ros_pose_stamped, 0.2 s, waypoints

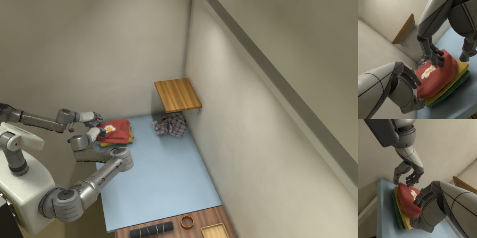R 628 206 884, 45 -1 -90, 86 27 43, 33, tips 15 26 134, 25 76 135, 7 75 135, -12 76 132. L 695 308 884, 45 -1 -89, -75 54 -38, 34, tips 15 -26 134, 25 -76 135, 6 -76 135, -11 -77 131. Base. Camera -293 -977 2435, 61 41 -68, 61 -79 7
right_pose: {position: {x: 0.6279, y: 0.2061, z: 0.8836}, orientation: {x: 0.588, y: 0.776, z: 0.134, w: 0.186}}
right_gripper: {position: 0.0332}
right_thumb: {thumb_x: 0.0145, thumb_y: 0.0261, thumb_z: 0.1343}
right_index: {index_x: 0.0250, index_y: 0.0757, index_z: 0.1351}
right_middle: {middle_x: 0.0067, middle_y: 0.0754, middle_z: 0.1352}
right_ring: {ring_x: -0.0117, ring_y: 0.0761, ring_z: 0.1318}
left_pose: {position: {x: 0.6948, y: 0.3077, z: 0.8841}, orientation: {x: -0.468, y: 0.853, z: -0.114, w: 0.200}}
left_gripper: {position: 0.0338}
left_thumb: {thumb_x: 0.0145, thumb_y: -0.0260, thumb_z: 0.1342}
left_index: {index_x: 0.0253, index_y: -0.0758, index_z: 0.1350}
left_middle: {middle_x: 0.0064, middle_y: -0.0761, middle_z: 0.1352}
left_ring: {ring_x: -0.0114, ring_y: -0.0767, ring_z: 0.1311}
base: {forward: 0.0000, left: 0.0000, turn_left: 0.000}

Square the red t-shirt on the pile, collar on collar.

right_pose: {position: {x: 0.6209, y: 0.2068, z: 0.8882}, orientation: {x: 0.592, y: 0.776, z: 0.135, w: 0.170}}
right_gripper: {position: 0.0362}
right_thumb: {thumb_x: 0.0146, thumb_y: 0.0246, thumb_z: 0.1343}
right_index: {index_x: 0.0250, index_y: 0.0771, index_z: 0.1351}
right_middle: {middle_x: 0.0067, middle_y: 0.0768, middle_z: 0.1352}
right_ring: {ring_x: -0.0117, ring_y: 0.0776, ring_z: 0.1313}
left_pose: {position: {x: 0.6899, y: 0.3112, z: 0.8893}, orientation: {x: -0.468, y: 0.856, z: -0.102, w: 0.191}}
left_gripper: {position: 0.0367}
left_thumb: {thumb_x: 0.0147, thumb_y: -0.0238, thumb_z: 0.1342}
left_index: {index_x: 0.0253, index_y: -0.0774, index_z: 0.1350}
left_middle: {middle_x: 0.0064, middle_y: -0.0775, middle_z: 0.1352}
left_ring: {ring_x: -0.0114, ring_y: -0.0781, ring_z: 0.1311}
